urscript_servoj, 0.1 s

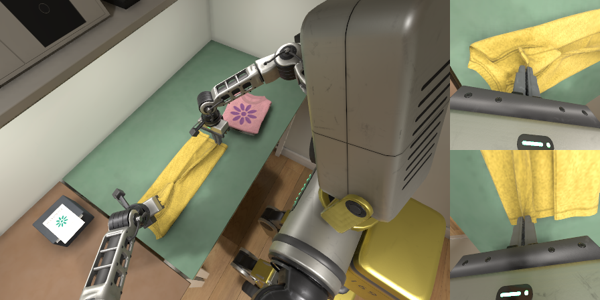R joints 90 29 -115 80 -78 72 -44, 467 -161 813, -17 -1 -99, 99 4 -17, 2. L joints 88 53 -114 99 -86 37 18, 482 185 827, 24 -42 -88, -44 -85 28, 2. Torso joints 394. Base. Camera 137 228 1595, 31 -41 -86, -81 -58 -2
servoj([1.5668, 0.4998, -2.0103, 1.4004, -1.3638, 1.2503, -0.7738]) # right
rq_move(249) # right
servoj([1.5373, 0.9310, -1.9891, 1.7365, -1.5030, 0.6493, 0.3083]) # left
rq_move(250) # left
set_torso([0.394])
set_base([0.000, 0.000, 0.0000])

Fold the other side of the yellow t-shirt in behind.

servoj([1.5652, 0.4994, -2.0113, 1.4004, -1.3652, 1.2491, -0.7730]) # right
rq_move(254) # right
servoj([1.5489, 0.9230, -2.0059, 1.7357, -1.4997, 0.6466, 0.3148]) # left
rq_move(254) # left
set_base([0.000, 0.000, 0.0001])
